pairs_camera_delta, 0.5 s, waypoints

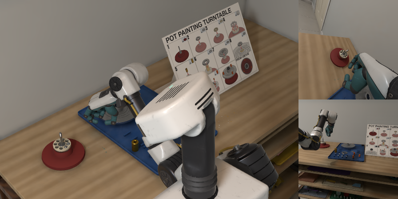R -153 80 1603, -1 78 63, -99 -10 11, 10, tips 18 29 106, 17 65 108, 7 43 74, -10 40 66, -22 39 60. Base. Camera 1930, 0 -79 -62

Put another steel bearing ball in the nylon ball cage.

position x=+132 y=+5 z=-5 rotation rx=-0.7 ry=-3.4 rz=-3.1 grip=+1 thumb thumb_x=+0 thumb_y=+0 thumb_z=+0 index index_x=+0 index_y=+0 index_z=+0 middle middle_x=+0 middle_y=+0 middle_z=+0 ring ring_x=+0 ring_y=+0 ring_z=+0 little little_x=+0 little_y=+0 little_z=+0 | base forward=+0 left=+0 turn_left=+0.0
